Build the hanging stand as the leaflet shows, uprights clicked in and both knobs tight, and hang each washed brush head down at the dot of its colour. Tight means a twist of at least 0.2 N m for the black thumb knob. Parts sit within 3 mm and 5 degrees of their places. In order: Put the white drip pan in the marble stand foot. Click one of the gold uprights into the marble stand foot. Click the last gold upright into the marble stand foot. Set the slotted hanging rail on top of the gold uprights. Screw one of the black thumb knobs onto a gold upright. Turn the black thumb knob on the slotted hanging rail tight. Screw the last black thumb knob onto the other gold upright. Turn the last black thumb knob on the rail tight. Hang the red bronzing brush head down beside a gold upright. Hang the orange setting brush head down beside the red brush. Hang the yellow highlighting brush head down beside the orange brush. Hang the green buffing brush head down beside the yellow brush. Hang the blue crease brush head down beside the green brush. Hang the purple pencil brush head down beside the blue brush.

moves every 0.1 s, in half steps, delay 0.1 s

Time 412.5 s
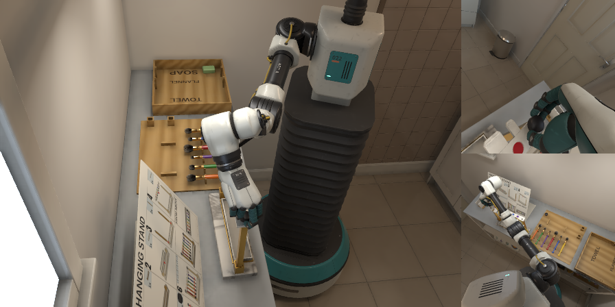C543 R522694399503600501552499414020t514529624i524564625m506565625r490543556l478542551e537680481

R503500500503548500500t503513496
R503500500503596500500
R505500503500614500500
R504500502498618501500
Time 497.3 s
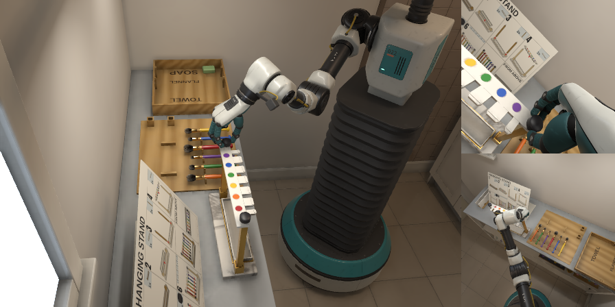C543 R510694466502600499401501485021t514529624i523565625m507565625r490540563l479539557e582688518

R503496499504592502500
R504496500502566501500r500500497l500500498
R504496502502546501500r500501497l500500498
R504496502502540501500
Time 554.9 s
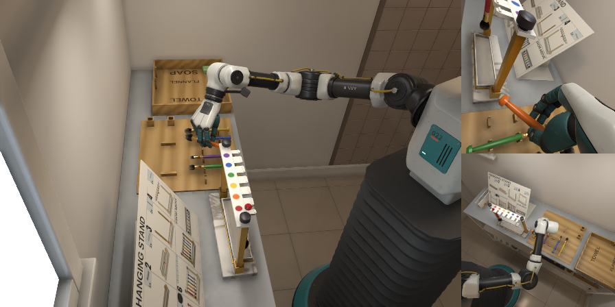C543 R501721495507600494447499415010t515534624i523559625m506558625r490543556l478542551e587687532

B498553464
Rt500510497 B497556462
B497553464
B498545469
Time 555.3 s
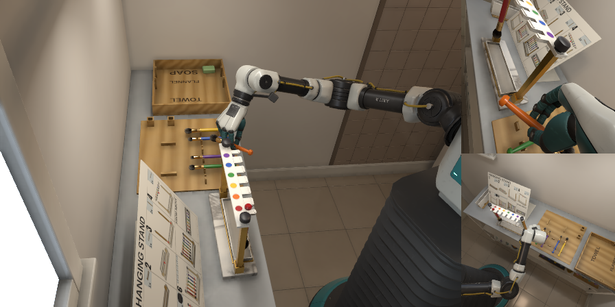C543 R522720491506600494438499422010t515534624i523559625m506558625r490543556l478542551e610687519

B499533477
B499520486
hold
hold
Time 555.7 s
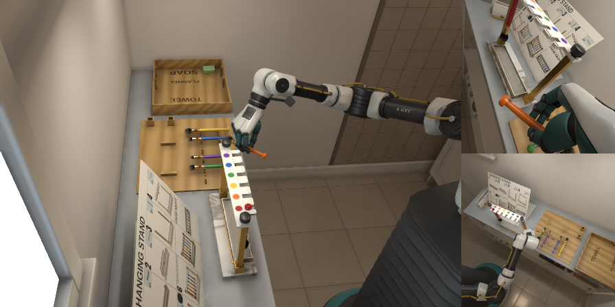C543 R529720489506600493434499425010t515534624i523559625m506558625r490543556l478542551e619687513

hold
hold
hold
hold
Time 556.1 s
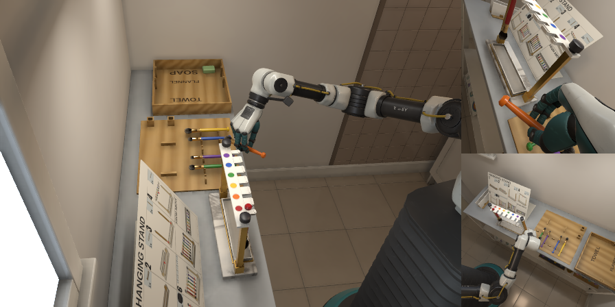C543 R529721490506600493434499425010t515534624i523559625m506558625r490543556l478542551e618687514

hold
hold
R507498491499510494500
R516500478497520488500
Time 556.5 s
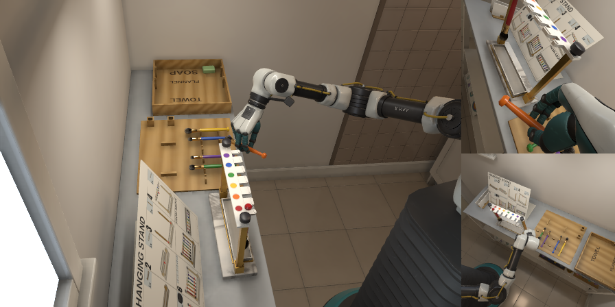C543 R529721489508599493432500427010t515534624i523559625m506558625r490543556l478542551e619687514

R525504459492538481500
R531510438487554475500
R531514420481560478500
R527516408476564483500
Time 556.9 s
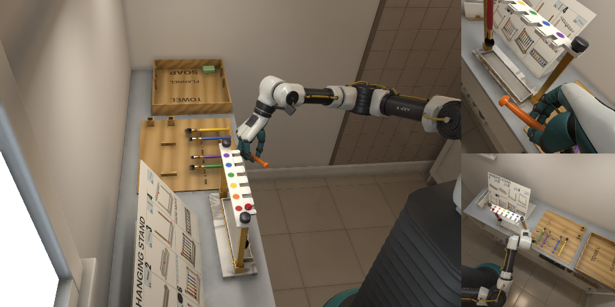C543 R535723476518596479411507455010t515534624i523559625m506558625r490543556l478542551e625687518

R523512405471564489500
R518506401465562496500
R516498399456560503500
R514492402451558510500
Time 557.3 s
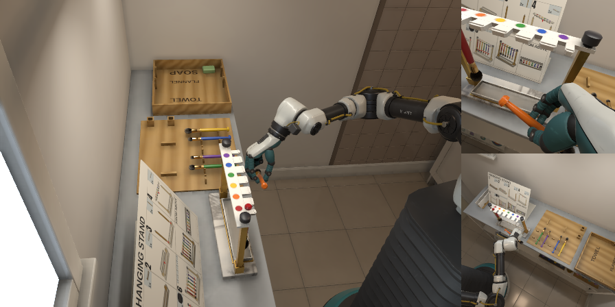C543 R539725454504586449400504498010t515534624i523559625m506558625r490543556l478542551e633695517

R514486416451550514500
R512484428452542516500
R509484437454536518500t499510497m500493497
R507480441450534520500
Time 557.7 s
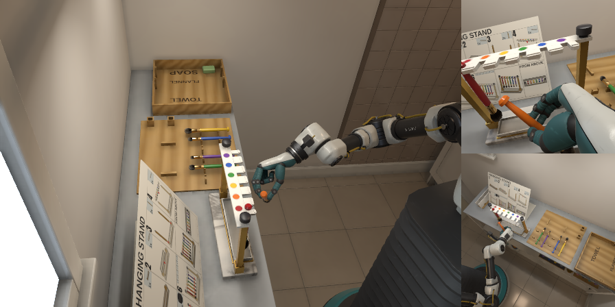C543 R540721437475561425405498531010t515534624i523559625m506558625r490543556l478542551e645719501

R505478443449532524500
R503478443445530527500
R502480447445526527500
R501484462456520521500
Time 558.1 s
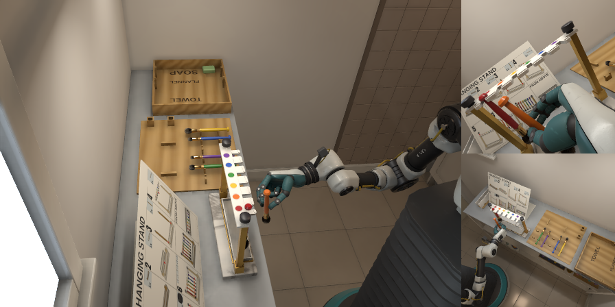C543 R540715426449520417415499552010t515534624i523559625m506558625r490543556l478542551e658736470

R499490476471512513500
R499494488487504508500
hold
hold
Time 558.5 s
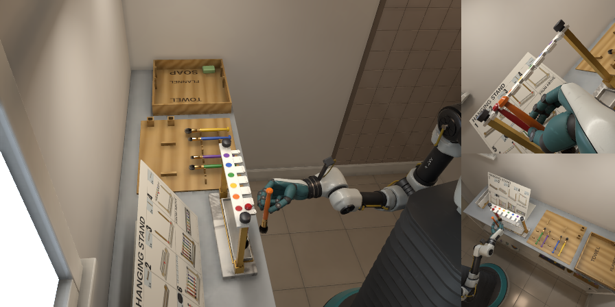C543 R539713422444506418417500556010t515534624i523559625m506558625r490543556l478542551e661737460

R502498498500500500500
R500498496
R492496497
R479496496502500500500
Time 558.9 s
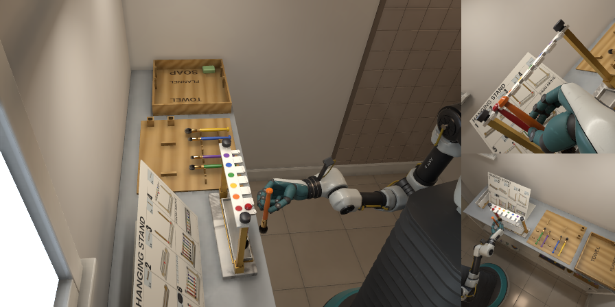C543 R538713422444506418417500556010t515534624i523559625m506558625r490543556l478542551e661737460

R465496492504500500500
R456496489506500501500
R457496491
R463496492
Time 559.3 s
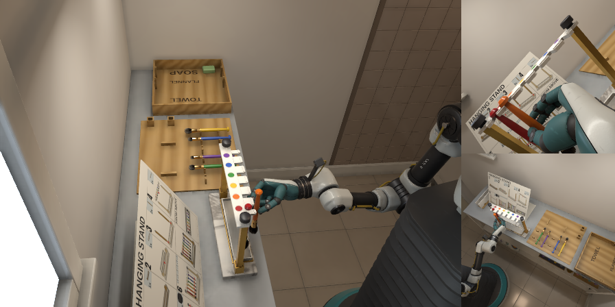C543 R530713421444508418417498556010t515534624i523559625m506558625r490543556l478542551e652737458

R471496493
R477498493
R483500496
R492500497
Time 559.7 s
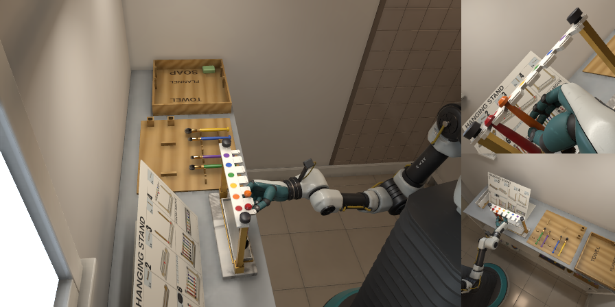C543 R524713420444508418417498556010t515534624i523559625m506558625r490543556l478542551e647736456

R498502498
R500504498
R502504498
hold
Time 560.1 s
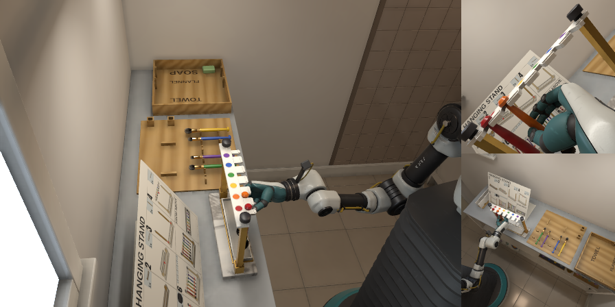C543 R523715420444508418417498556010t515534624i523559625m506558625r490543556l478542551e646736456

hold
Rt500509497i500497499
Rt500505499i500498500m500497499
Rt500499500i500501500m500501500
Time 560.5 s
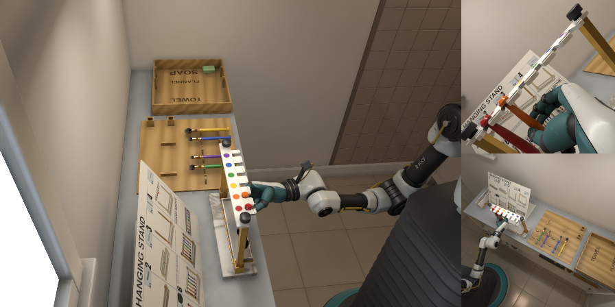C543 R523715420444508418417498556010t515534624i524559625m506558625r490543556l478542551e646736456

Rt500498500i500502500m500502500
Rt499496500i500504500m500504500
hold
Rt500498500i500503500m500504500r500499501l500499501
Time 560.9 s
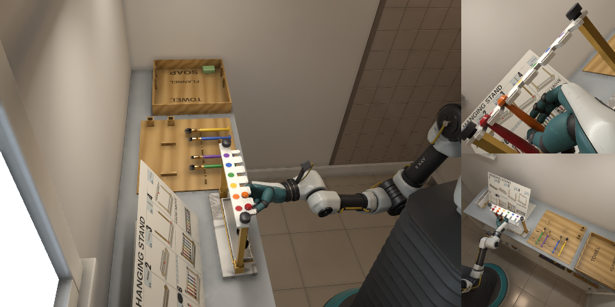C543 R523715420444508418417498556017t515530624i524562625m506562625r490543556l478542551e646736456

Rt500499500i500502500m500503500r500499502l501498503
Rr500498506l501498505
Rt500499500i500501500r500499504
Ri500501500r500497504
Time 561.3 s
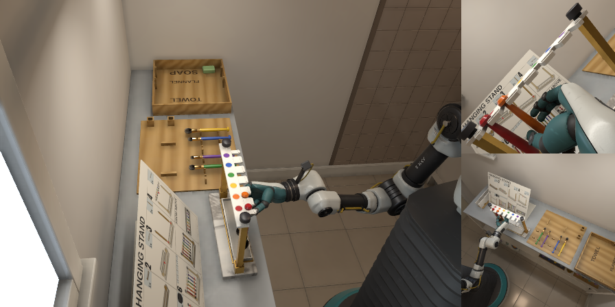C543 R523715420444508418417498556021t515529624i524564625m506565625r490541561l479539555e646736456

R506496501r500498503l500500502
R511496505r500499503
R524496513r500500502l500500502
R541496523t500498500i500502500m500502500r500500502l500500502
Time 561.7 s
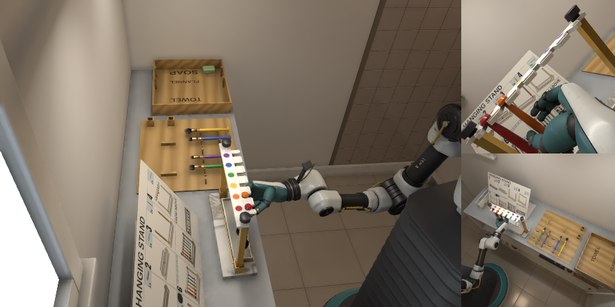C543 R526715421444508418418498556021t515529624i524565625m506565625r490539564l478539557e649737458

R546500531508494499500r500501502
R540504531518482496500
R524510531526470495500l501500501
R508516529532462496500
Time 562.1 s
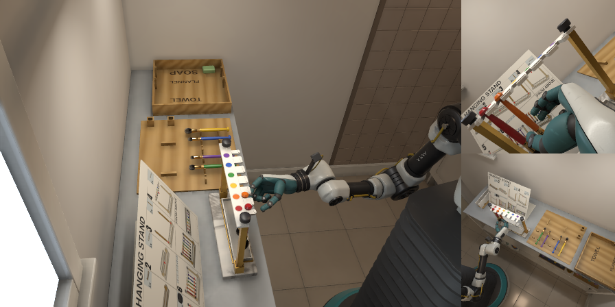C543 R534717428454519413411494545025t515527624i524567625m506567625r490540566l479539559e653733478

R497518527536458498500
R495518527536458502500
R497516529531462504500
R499514528529464507500
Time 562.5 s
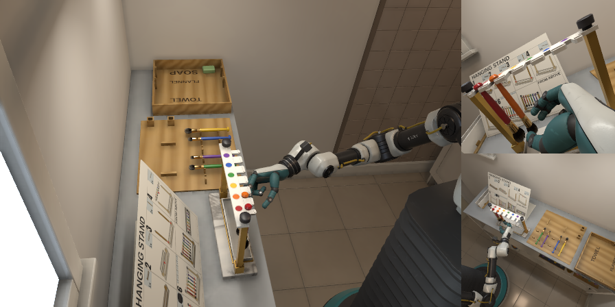C543 R534722435481541411402485514025t515527624i524567625m506567625r490540566l479539560e643717502

R502512530529464509500
R504508534527462511500
R506506536528462513500
R506506537528460515500
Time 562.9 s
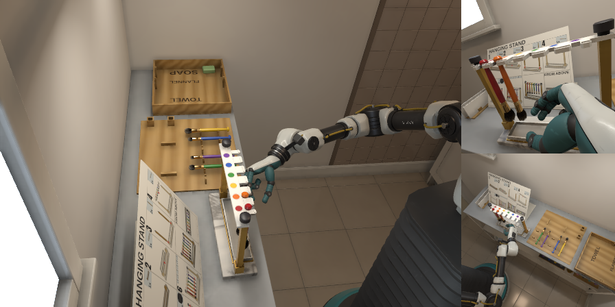C543 R535726443500559419404478484025t515527624i524567625m506567625r490540566l479539560e634702513

R508506547535452520500
R511504557539446526500
R514502567540442530500
R514502571540440531500
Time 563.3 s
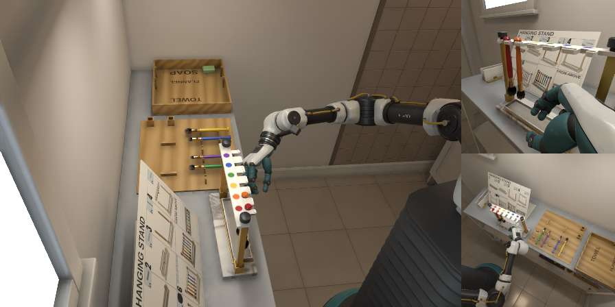C543 R538729456515580441423472442025t515527624i524567625m506567625r490540566l479539560e627695514

R513500573542438533500
R511500573542438533500
R507500574540438531500
R501504572538438532500
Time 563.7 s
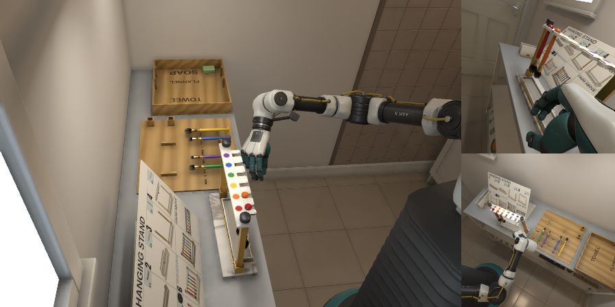C543 R540730474512596475465481408025t515527624i524567625m506567625r490540566l479539560e619693510

R494512567534440530500
R491518557529444527500
R491518539520456520500
R493514523512472515500
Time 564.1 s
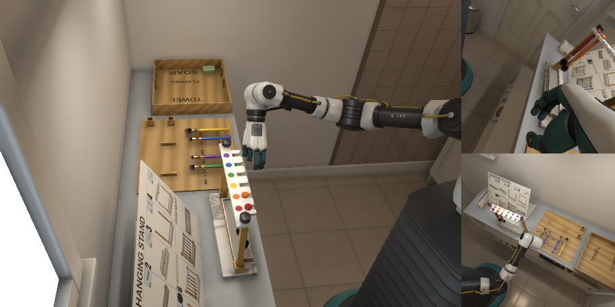C543 R537734488498600497506497400025t515527624i524567625m506567625r490540566l479539560e611694503

R499508510507486507500
R502500502
hold
hold
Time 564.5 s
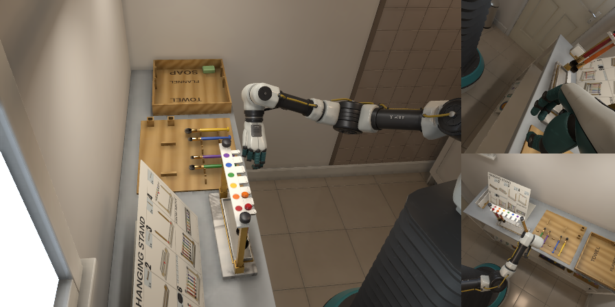C543 R536735489495600499513500401025t515527624i524567625m506567625r490540566l479539560e610695501

hold
B501495500
B504486500
B506476500
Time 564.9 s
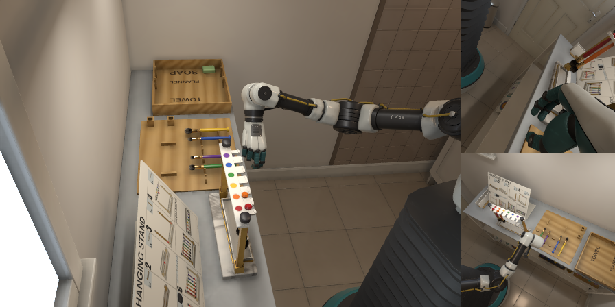C543 R535734490494600500512500401025t515527624i524567625m506567625r490540566l479539560e608695504

B508468500
B510460500
B512454500
B513450500
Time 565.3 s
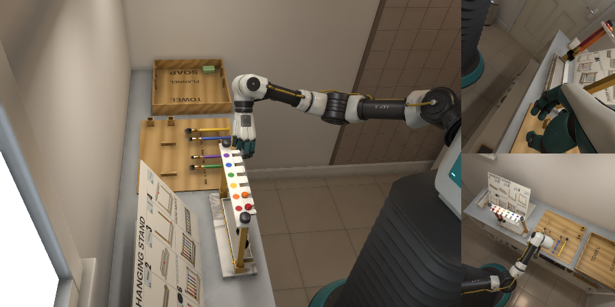C543 R525735506495600499512500401025t515527624i524567625m506567625r490540566l479539560e599695518

B514447500
B514446500
B514446500
B513449500
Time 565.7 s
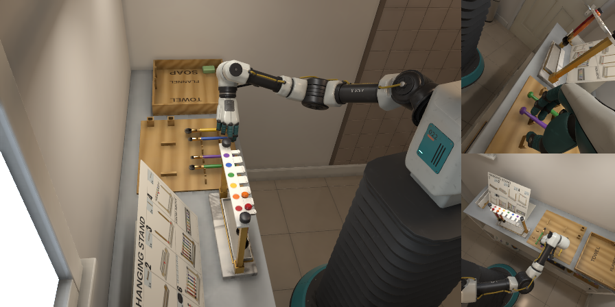C543 R511735526495600499512500401025t515527624i524567625m506567625r490540566l479539560e585695538

B512451500
B511457500
B510464500
B507472500
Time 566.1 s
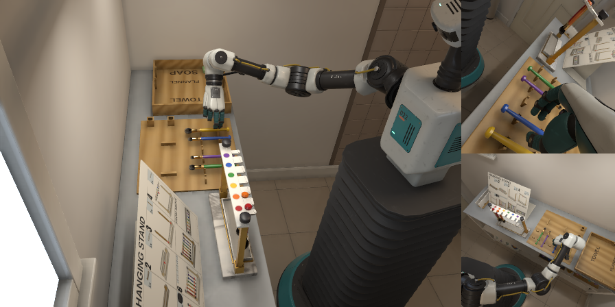C543 R500735543495600499512500401025t515527624i524567625m506567625r490540566l479539560e575695555

B505480500
B503489500
hold
hold
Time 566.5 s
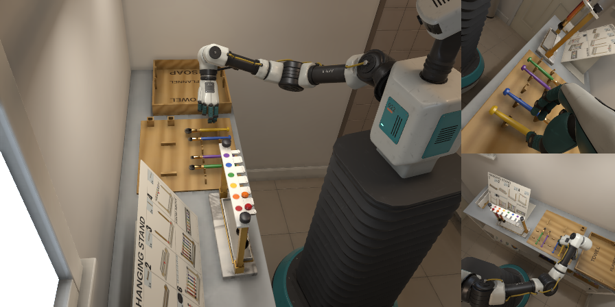C543 R497735548495600499512500401025t515527624i524567625m506567625r490540566l479539560e572695560

hold
hold
hold
hold
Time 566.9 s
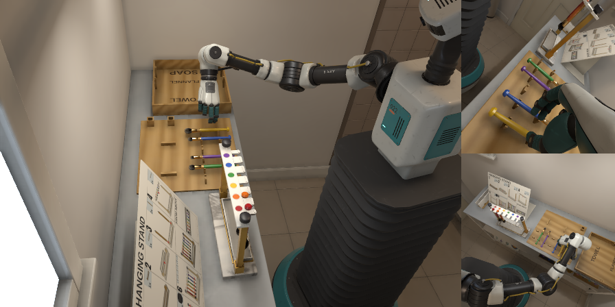C543 R497735547495600499512500401025t515527624i524567625m506567625r490540566l479539560e571695560

hold
hold
R504506498
R504520498
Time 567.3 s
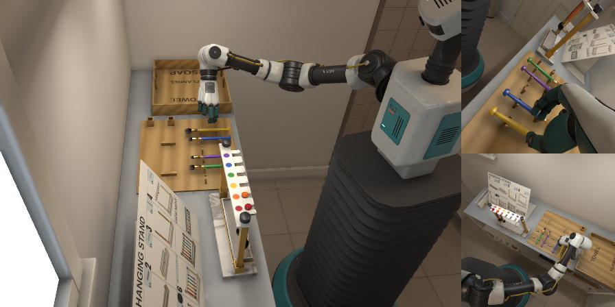C543 R497736548495600499512500401025t515527624i524567625m506567625r490540566l479539560e571695560

R503536496
R502544496
R502542496
R502532496
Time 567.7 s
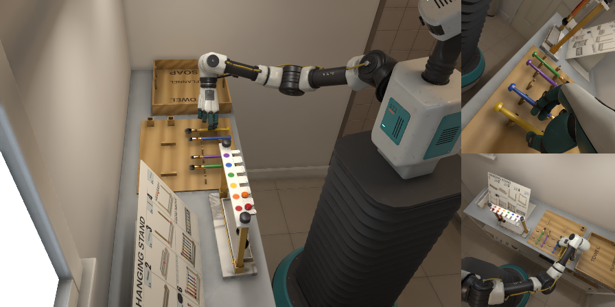C543 R497745547495600499512500401025t515527624i524567625m506567625r490540566l479539560e571699557

R502522498
R502510498
R502502498
hold
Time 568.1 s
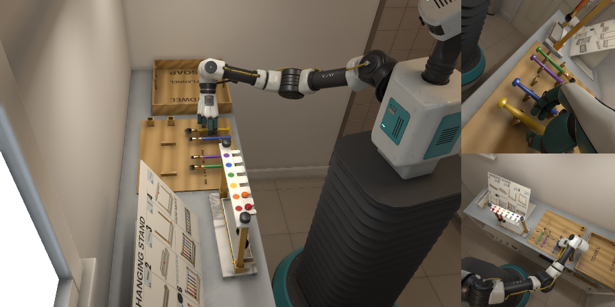C543 R497749547495600499512500401025t515527624i524567625m506567625r490540566l479539560e571700555

hold
hold
R504496500500500502500t501502500i500499500m500499500
Rt501506499i500497500m500497499r500500498l500500498
